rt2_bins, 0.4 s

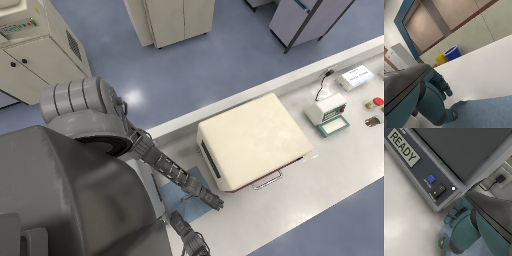R 58 -69 23, 1 0 -100, -48 88 0, 30, tips 15 24 124, 21 69 125, 4 69 125, -13 68 122. L 271 -49 30, 21 -25 -95, -61 72 -33, 29, tips 15 -25 124, 21 -69 125, 4 -69 125, -13 -68 122. Base. Camera 178 53 1025, 12 34 -93, 95 -32 0

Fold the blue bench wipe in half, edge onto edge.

0 128 127 131 128 128 124 177 128 128 128 128 128 128 128 128 128 128 128 128 128 127 130 131 131 126 178 128 127 128 128 128 128 128 128 128 128 128 128 128 128 128
